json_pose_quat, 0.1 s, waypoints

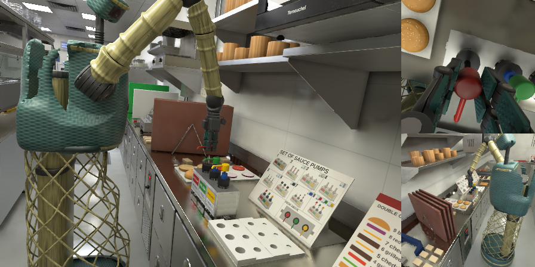R 604 -195 245, 1 1 -100, 12 -99 -1, 30. Base. Camera 240 -1396 544, 25 95 -19, 97 -23 11
{"arm": {"position": [0.604, -0.195, 0.245], "rotation": [0.006, -0.998, -0.062, -0.005], "gripper": 0.030}, "base": [0.000, 0.000, 0.000]}

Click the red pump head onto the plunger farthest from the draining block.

{"arm": {"position": [0.603, -0.195, 0.234], "rotation": [0.006, -0.998, -0.067, 0.002], "gripper": 0.022}}
